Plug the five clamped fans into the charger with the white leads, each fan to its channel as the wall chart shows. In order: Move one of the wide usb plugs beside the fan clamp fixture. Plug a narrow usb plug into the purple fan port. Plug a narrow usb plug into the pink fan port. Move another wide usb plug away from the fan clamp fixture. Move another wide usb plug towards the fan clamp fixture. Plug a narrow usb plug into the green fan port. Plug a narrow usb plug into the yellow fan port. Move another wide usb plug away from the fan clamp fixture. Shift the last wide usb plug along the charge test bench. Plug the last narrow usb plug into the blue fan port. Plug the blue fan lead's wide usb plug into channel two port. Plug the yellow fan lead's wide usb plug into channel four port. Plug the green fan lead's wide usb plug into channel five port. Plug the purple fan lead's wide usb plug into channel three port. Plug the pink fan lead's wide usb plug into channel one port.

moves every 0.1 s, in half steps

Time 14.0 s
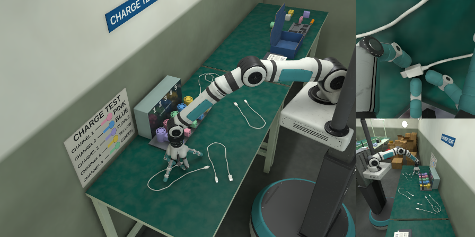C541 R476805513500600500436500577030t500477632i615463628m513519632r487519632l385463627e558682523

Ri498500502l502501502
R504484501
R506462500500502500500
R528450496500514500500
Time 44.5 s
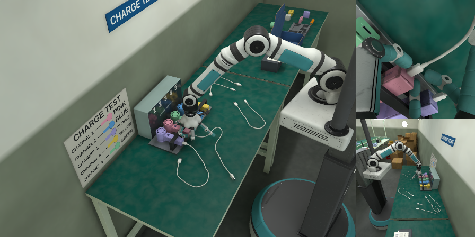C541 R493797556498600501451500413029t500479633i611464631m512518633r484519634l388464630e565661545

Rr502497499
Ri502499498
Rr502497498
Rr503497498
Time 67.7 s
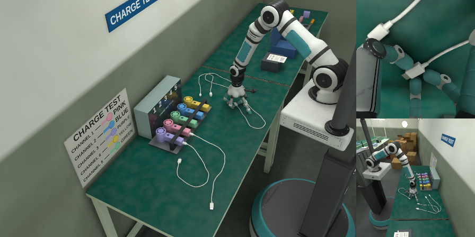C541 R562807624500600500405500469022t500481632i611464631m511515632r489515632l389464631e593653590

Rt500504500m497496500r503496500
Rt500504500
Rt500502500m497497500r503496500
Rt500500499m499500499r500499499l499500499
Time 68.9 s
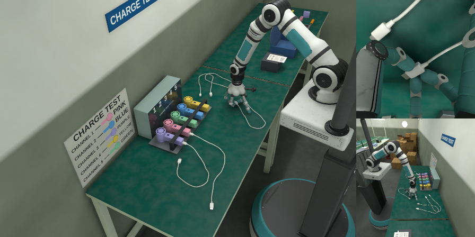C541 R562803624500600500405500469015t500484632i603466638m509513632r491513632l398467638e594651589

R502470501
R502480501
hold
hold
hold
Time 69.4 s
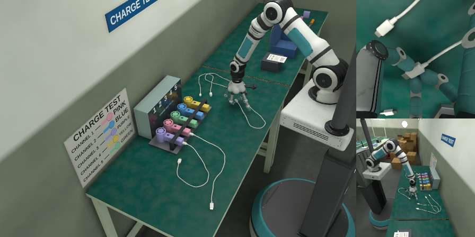C541 R562800624500600500405500469015t500484632i602467638m509513632r491513632l398467639e595648587

R503474499t500503498m499496498r501497498
R502454494t500505496m498494496r503495496
R496456467500494500500t500506496i499501501r503494496l501500500
R488474438499486497500i498501501l501500501
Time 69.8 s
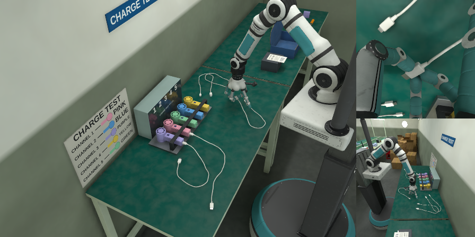C541 R561793622500600500405500467015t500484631i602467638m509513632r491513632l399467639e597643583

R484488419497482497500
R482496412497480497500i499500501m498494496l504501502
R483500409496478499500i496501503l503501502
R481500406498476499500
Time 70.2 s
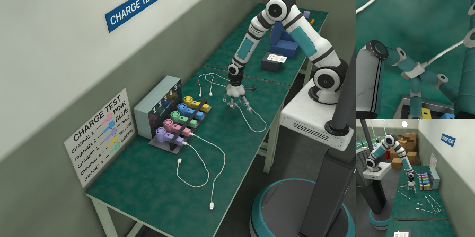C541 R557792603502600499411501454015t500484632i600468640m509512632r491513632l402468641e593639574

R483500409498476499500i498500501l503501502
R483500409498474499500i502499499l502501501
R483498409500474500500
R483498409499474502500m498493496r502494496l501501500
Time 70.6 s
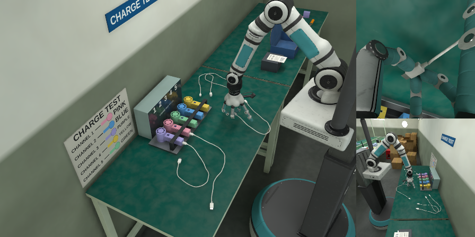C541 R553792584503600499421502438015t500484632i598468641m509512632r491513632l404469642e589637564

R483500409499472502500l502501501
R485500409499472502500i500501500l503501502
R483498407499472502500l504501502
R485498409499472504500
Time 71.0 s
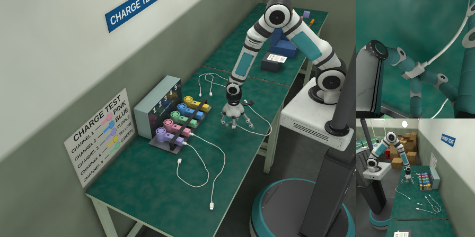C541 R549792564502600500436502423015t500484632i599468641m509512632r491512632l407470644e585636552

R485502420499476504500i498500501m498493495l501500500
R489506434499480504500i497500501l501500500
R492518458499486502500l502500501
R498530479i497501502l502501501
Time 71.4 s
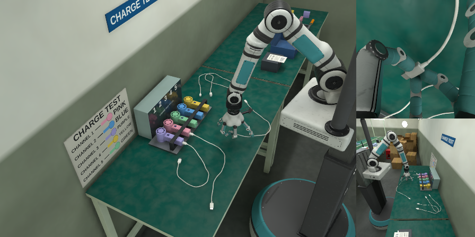C541 R546794550500600501448501414015t500484632i596469642m509512632r492512632l410470645e582637544

R500538494497498501500i495502502
R501540498
R504536501
R504530501t500507496i497501501m496495496r503495496
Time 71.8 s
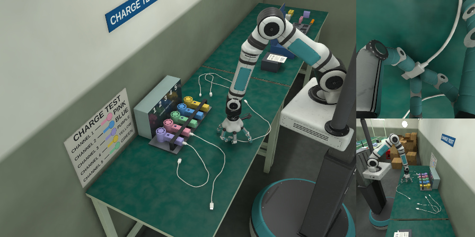C541 R546803549500600500449500414015t500484632i591471644m509512632r492512632l411471645e576643544

R502516501
R503508499500500500500
hold
R502508501
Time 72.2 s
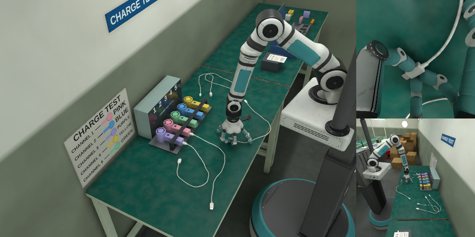C541 R546804549500600501449501414014t500485632i591470643m507513632r492513632l410471645e575644544

hold
hold
Ri498501501m498494496r503494496
Rt500504497i502500500m499496497r502496497l497499498
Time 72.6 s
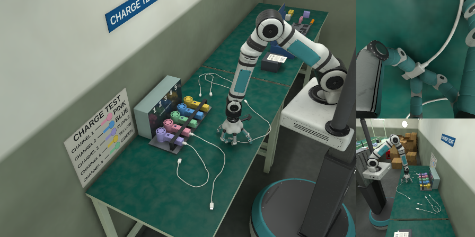C541 R546804549500600501449501414014t500485632i592470643m507513632r492513632l410471645e575644544

Rt500498499i506498497m503501499r498501499l491497495
Rt500493500i513496492m506505500r495505500l485495491
Rt500493501i519494487m506506501r494506501l481494487
Rt500494501i518495487l485495488
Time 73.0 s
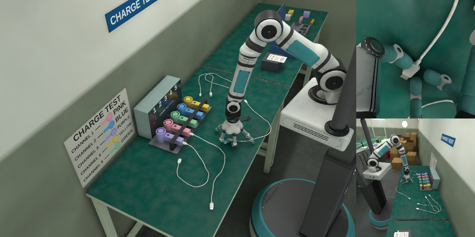C541 R545805549501600500449500414027t500478632i607465634m512517632r488517632l394465635e575645544

Ri511497491l489496490
Rt500499500i504499497l495498496
Rl498500499
Ri499500500
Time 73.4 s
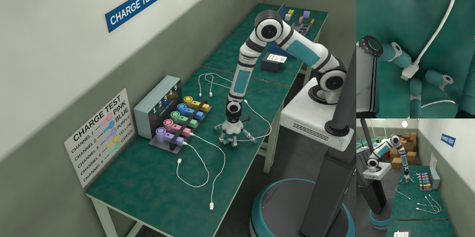C541 R546805549500600500449500414031t500477632i613464629m514519633r486519633l386463628e575645544

hold
Rl501500501
hold
Ri500500501
R504480501
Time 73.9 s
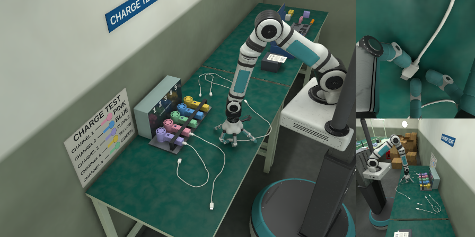C541 R546805549500600500449500414031t500477632i613463629m514519633r486519633l387463629e575645544

R505460506500502500500i500500501m499499500r501499500
R514458534501510498500t500501500m499499499
R530470570499520496500t500505497i498501502m497496497r503496497l502501502
R540482601497528495500t500502500i501500499m499499500r501499500l500501500
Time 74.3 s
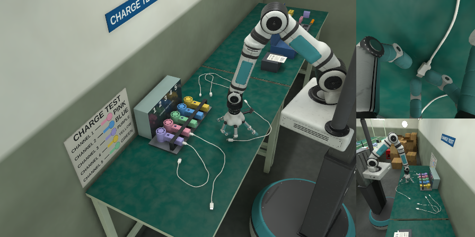C541 R550798559502600499441500420025t500479631i611464631m512517631r488517631l388464630e581639549

R545484617499534496500t500502499i501500499m498498499r502497499l501500500
R547486622499536497500t500498502i502499498m501501501r499501501l499499499
R547486622501536498500t500499501i502499497l499499499
R547486622503536499500m501501501r499501501
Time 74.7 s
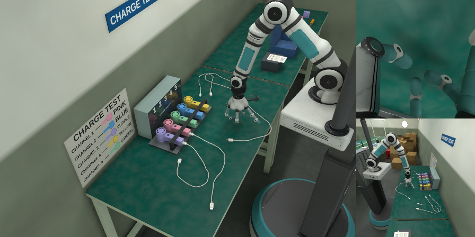C541 R559795585503600497422501438026t500479632i611464631m512517632r488517632l387463629e589638565

R547484622502534501500
R549484623502532501500i502499498
R549486623504532501500i502499498
R547488616504530501500
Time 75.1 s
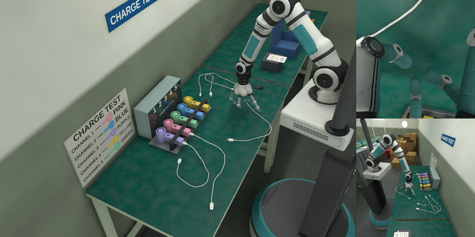C541 R569792611501600498409500459027t500478632i610464632m512517632r488517633l387463629e599638578

R543488608504526501500i504499496
R537500596504518501500
R530514577504512501500
R522522555
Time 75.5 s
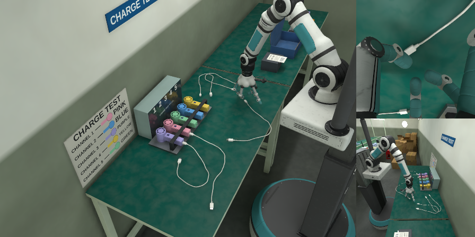C541 R576793629500600499405500470027t500478632i610464632m512517632r488517633l387463629e605641588

R517524539
R510516522
R504506508
hold
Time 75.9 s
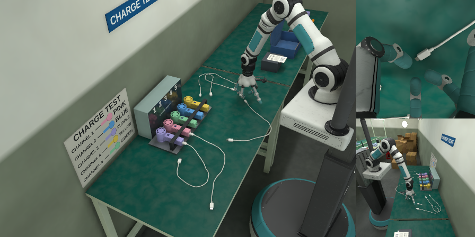C541 R578796634500600499405500470027t500478632i610464632m512517632r488517633l387463629e606645592

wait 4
R501498498
hold
hold
R501512490
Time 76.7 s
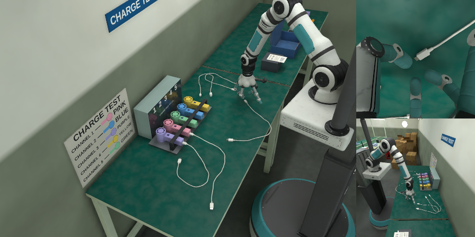C541 R578796633500600500405500470027t500478632i610464632m512517632r488517633l387463629e605645592

R502526482
R501532477
R502528482
R502522488
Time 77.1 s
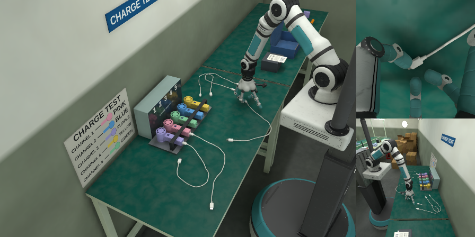C541 R578802630500600500405500470027t500478632i610464632m512517632r488517633l387463629e603648593

R502518494
R501516498
R503514499
R503508499
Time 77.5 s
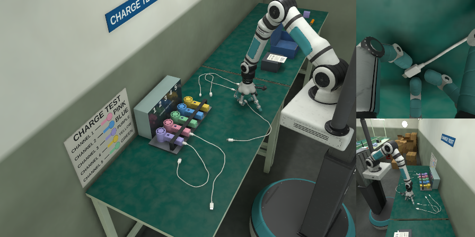C541 R578806629500600500405500470027t500478632i610464632m512517632r488517632l387463629e602651594

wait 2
Rt500501500i503499497m499499500r501499500
Rt500504500m497496500r503496500
hold
Rt500504501r502496501
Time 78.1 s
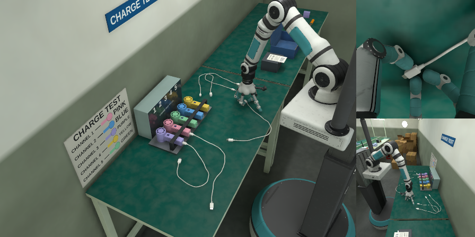C541 R578807629500600500405500470020t500482632i611464631m510514632r490514632l387463629e602651594

Rt500504501m497497501r502496501
Rt500504501m498497501r502496501
Rt500504500m497496500r503496500
Rt500499500m497496500r500501500
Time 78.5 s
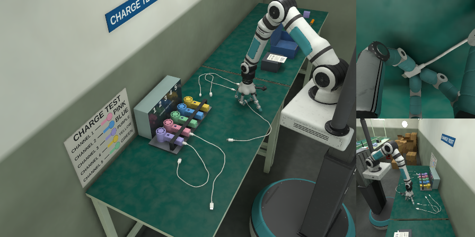C541 R578806629500600500405500470012t500485633i611464631m508511633r492511633l387463629e602651594

Rt500502499i502499498m499499499r501499499
Rt500504497i499500501m499498497r502497497l504502504
Ri496501504m500499498l506502505
R502496501i494502505m499498498r502497498l506502505
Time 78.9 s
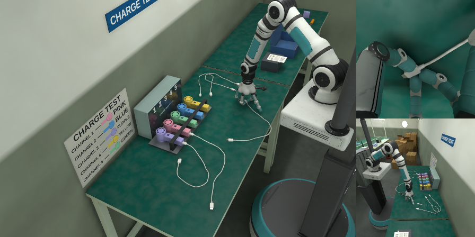C541 R578807629500600500405500470011t500486632i610464632m508511632r492511632l390464632e602651594

R502490501i494502505l506502505
R502486501i494502504l506502505
R503482499i495502504l506502505
R503480499i495502503l506502504
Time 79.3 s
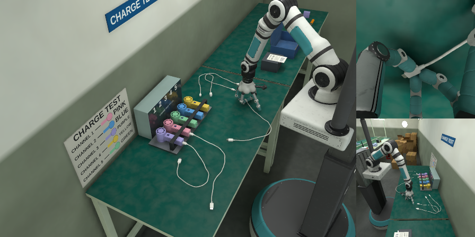C541 R578804629500600500405500470011t500486632i603467638m508511632r492511632l397466637e602649593

R503476499i495502504l503501502
R503472499
R501474498i497501502l503501501
R500482500i501500499
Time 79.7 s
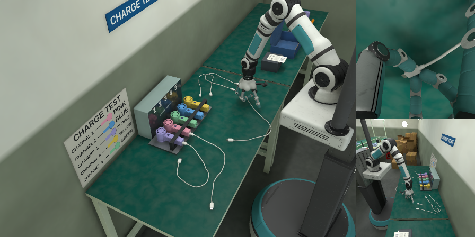C541 R578799629500600500405500470011t500486632i598468641m508511632r492511632l401468640e604645591

Rl503501502
Ri500500499r501496498l504501502
hold
R501496498i497501502m499497498
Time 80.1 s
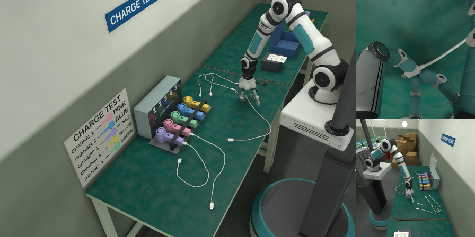C541 R578798629500600500405500470011t500486632i598469641m507511632r492511633l406469643e604645591

R495478494500498500500t500506496i496501502m498495497r503494496
R487460488500494500500t500507495i494502503m497494496r504494495l502501501
R461454465500486500500l503501501
R433458441500476500500i496501502r503493495l503501502
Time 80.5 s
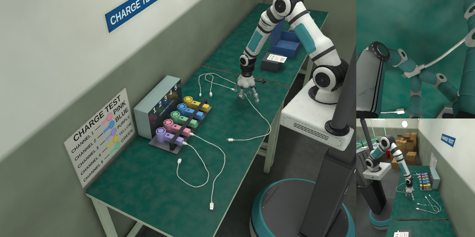C541 R574792625500600500406500465011t500486632i592470643m508511632r493511633l408470643e604640586

R414462427500470500500
R409466423500468500500
R408474420500468500500
R406482420499468502500
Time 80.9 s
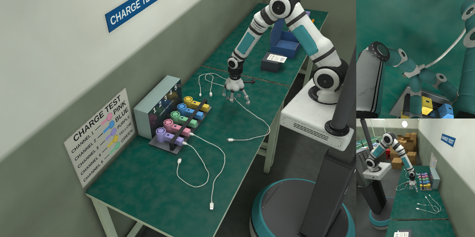C541 R554785609501600501417501445011t500486632i590471645m507511632r493511632l410471645e596636574

R404490417499468502500
R404496417499468502500
R404498417499468502500
R406498420499470502500
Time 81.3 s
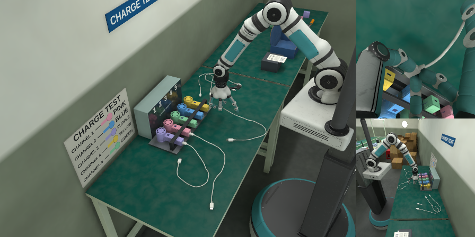C541 R533784592500600501432501427011t500486632i590471645m507511632r493511632l410471645e587639563

R406498420499472502500
R408500420501474504500
R421502431501478504500
R436508444501484504500
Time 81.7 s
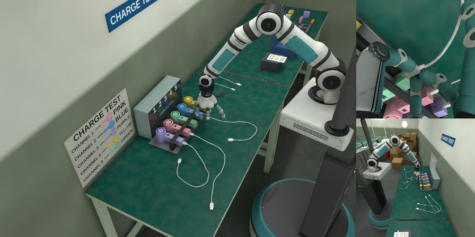C541 R513784575499600502447501415010t500486632i590471645m507511632r493511632l410471645e578644554

R462526467499490504500
R483542486
R496542499
R498532499
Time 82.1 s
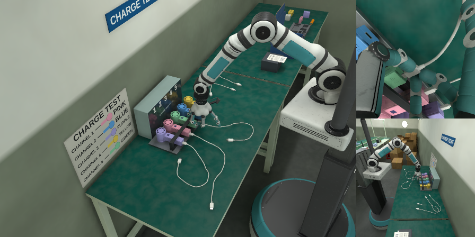C541 R507792571498600501451500413010t500486632i590471645m507511632r493511632l410471645e572651553

R500524500i499500501r504494495l501500500
R502520501
R503512499
R504504499500500500500
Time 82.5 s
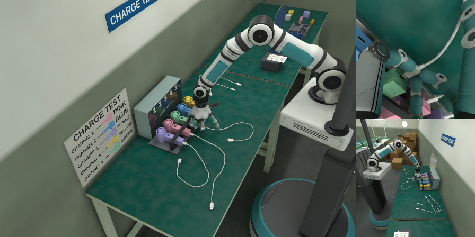C541 R507796571497600502451500413010t500486632i590471645m508511632r493511632l407470643e571654553

hold
hold
R503500499
R498500499
R497502501
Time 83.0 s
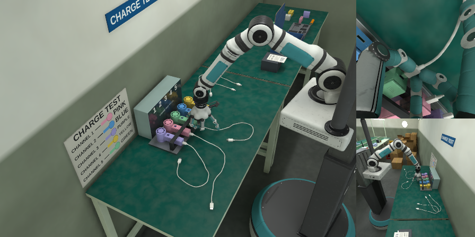C541 R506797571497600502451500413010t500486632i589471645m507510632r493511632l408470643e570654553

R497500501
R497500501
hold
R499498502
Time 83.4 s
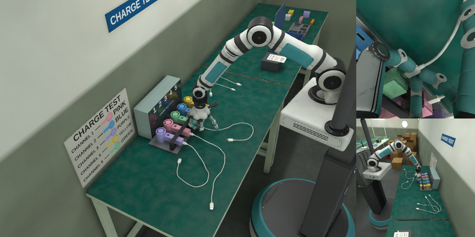C541 R505797571497600502451500413010t500486632i589471645m508511632r493511632l410470644e570655553

R499498504
R497498503
hold
R499496502500500500500
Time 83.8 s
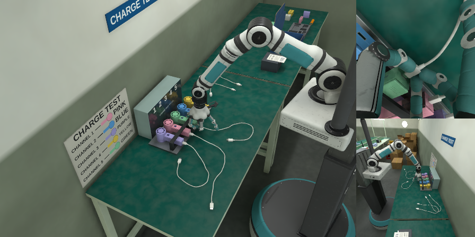C541 R505797571497600502451500413010t500486632i589471645m508511632r494511632l411471645e570655554

hold
hold
R497496501t500509494i500500499m495493494r504492494
R495494503t500510493m494492493r504491493
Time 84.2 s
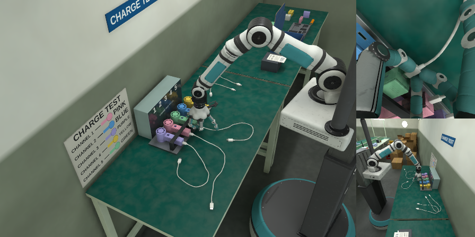C541 R505797571498600501451500413010t500486632i589471645m508510632r494511632l411471645e570656554

R495494503
R494494505
hold
R495494503
